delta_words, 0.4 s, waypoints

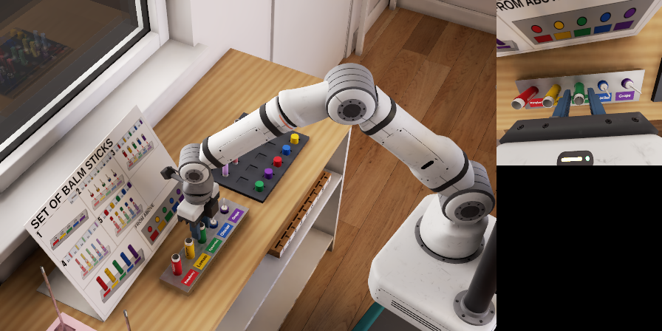R -115 1284 1031, 0 100 -1, 49 0 87, 32. Camera 2148, 0 72 70, 100 0 0

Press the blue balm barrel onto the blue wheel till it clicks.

R up 9 open 4
